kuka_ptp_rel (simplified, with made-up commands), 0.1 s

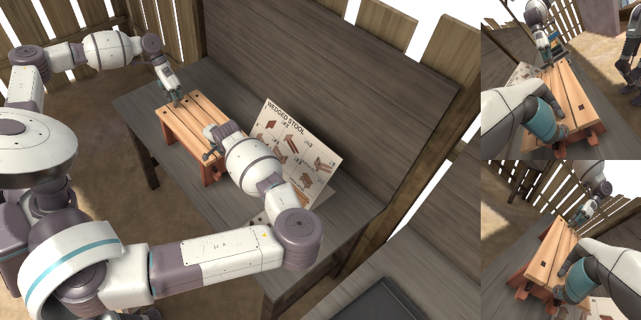R joints 102 28 -100 108 72 -40 -2, 613 135 221, 23 3 -97, 9 99 5, 11, tips 22 36 153, 23 80 154, 9 55 93. L joints 90 74 -84 87 125 -71 -80, 614 475 220, 1 -3 -100, -11 99 -3, 8, tips 21 -36 153, 24 -75 153, 9 -54 92. Torso joints 529. Base. Camera 123 -634 1323, 37 48 -79, 79 -62 0

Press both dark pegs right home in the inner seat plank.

R: PTP_REL {A1 0.49, A2 0.30, A3 0.36, A4 0.68, A5 0.28, A6 -0.47, A7 0.27}
R: GRIP(0.6)
R: SET_thumb({thumb_x 0.5, thumb_y 5.8, thumb_z -1.5})
R: SET_index({index_x 1.0, index_y -5.4, index_z -1.1})
R: SET_middle({middle_x 0.0, middle_y -1.1, middle_z -2.7})
L: PTP_REL {A1 0.42, A2 0.44, A3 0.43, A4 0.87, A5 -0.20, A6 -0.42, A7 0.86}
L: GRIP(0.0)
L: SET_thumb({thumb_x 0.5, thumb_y -5.7, thumb_z -1.5})
L: SET_index({index_x 1.0, index_y 5.6, index_z -1.4})
L: SET_middle({middle_x 0.0, middle_y 0.5, middle_z -2.1})
